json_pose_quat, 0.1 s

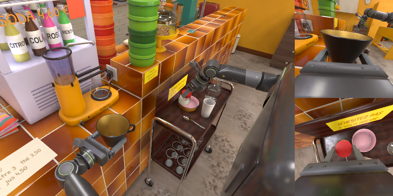R 449 -493 909, 43 -2 -90, -15 -99 -5, 53. L 541 -33 922, 6 -100 -5, -100 -6 3, 93. Camera 181 255 1472, 45 -64 -62, -79 -61 4
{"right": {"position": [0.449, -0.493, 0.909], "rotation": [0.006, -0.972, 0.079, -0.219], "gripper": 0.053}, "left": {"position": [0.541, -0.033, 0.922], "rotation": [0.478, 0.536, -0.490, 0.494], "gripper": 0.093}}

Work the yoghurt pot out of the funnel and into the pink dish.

{"right": {"position": [0.444, -0.540, 0.895], "rotation": [-0.015, -0.972, 0.124, -0.200], "gripper": 0.044}, "left": {"position": [0.533, -0.014, 0.937], "rotation": [0.480, 0.543, -0.448, 0.524], "gripper": 0.084}}
